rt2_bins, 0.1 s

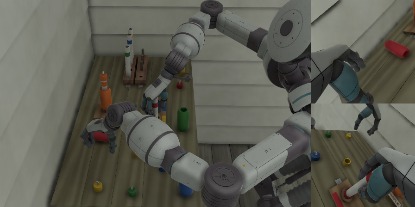R 687 -74 150, 1 0 -100, 86 52 1, 18, tips 18 37 152, 34 74 152, 8 76 152. L 895 163 153, 1 0 -100, -93 37 -1, 77, tips 21 -9 154, 34 -107 155, 9 -107 155. Base. Camera 626 1314 1240, 3 -80 -60, -100 -4 0

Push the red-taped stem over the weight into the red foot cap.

0 128 128 128 128 128 128 218 128 128 128 128 128 128 128 128 128 132 116 126 128 124 110 80 128 128 128 128 128 128 128 128 128 128 128 128
